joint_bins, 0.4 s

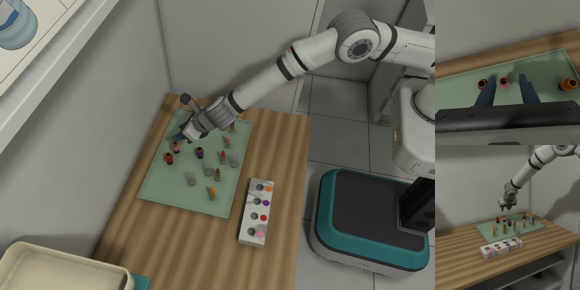R joints -24 65 66 -62 24 -96, 834 260 867, 67 -9 -74, -14 -99 0, 39. Torso joints 536. Camera 513 875 1713, 18 -57 -80, -96 -28 -1

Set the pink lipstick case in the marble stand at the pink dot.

128 139 115 133 129 122 91 128
